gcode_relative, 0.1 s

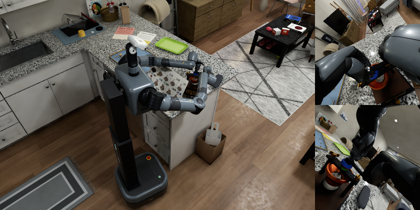R 709 109 211, 29 49 -82, 41 71 57, 0, tips 17 37 123, 24 49 123, 6 57 125, -14 43 56. L 669 174 222, 0 0 -100, -78 -63 0, 17, tips 22 -31 123, 25 -62 123, 6 -67 124, -13 -42 56. Base. Camera -353 -1154 1494, 31 63 -71, 89 -46 -2

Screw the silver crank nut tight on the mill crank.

T2 G91 G1 X0.0 Y0.0 Z0.0 A0.0 B0.0 C0.0 S12.8
T2 M100 (index) -0.1 1.0 -0.5
